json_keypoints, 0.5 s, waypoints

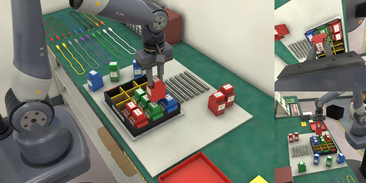R 455 -18 193, 1 0 -100, -100 5 -1, 27. Base. Camera 81 -622 756, 34 68 -65, 86 -50 -7
{"arm": {"points": [454.0, -18.0, 312.5, 478.7, -18.8, 192.7, 431.4, -16.5, 192.3]}, "base": [0.0, 0.0, 0.000]}

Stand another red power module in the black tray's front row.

{"arm": {"points": [368.2, 59.8, 304.6, 378.1, 60.6, 184.6, 358.1, 60.2, 184.6]}, "base": [-0.1, 0.0, 0.000]}
